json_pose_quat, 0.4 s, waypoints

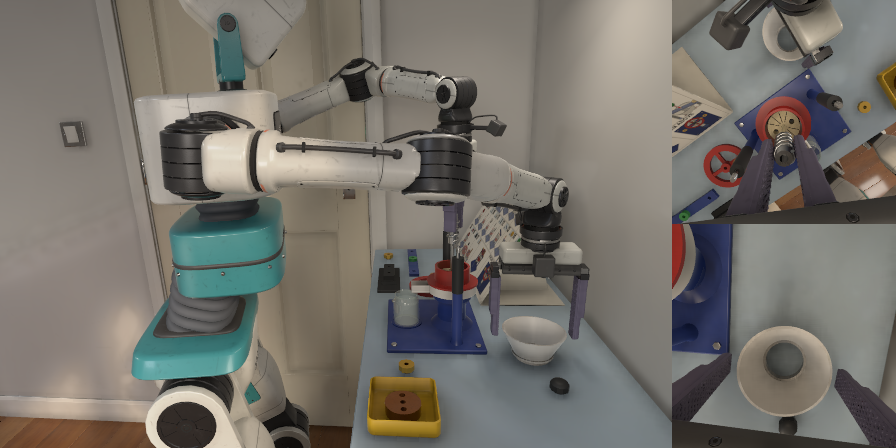R 594 -122 58, -1 0 -100, 96 -27 -1, 128. L 486 18 235, -1 0 -100, -64 -77 1, 26. Base. Camera 186 -839 495, 6 96 -27, 99 -8 -6
{"right": {"position": [0.594, -0.122, 0.058], "rotation": [0.002, -0.797, -0.604, 0.003], "gripper": 0.128}, "left": {"position": [0.486, 0.018, 0.235], "rotation": [0.003, 0.941, -0.339, -0.003], "gripper": 0.026}, "base": [0.000, 0.000, 0.000]}

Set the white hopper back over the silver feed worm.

{"right": {"position": [0.595, -0.122, 0.053], "rotation": [-0.001, -0.797, -0.604, 0.001], "gripper": 0.088}, "left": {"position": [0.486, 0.018, 0.178], "rotation": [0.002, 0.941, -0.338, -0.001], "gripper": 0.000}}
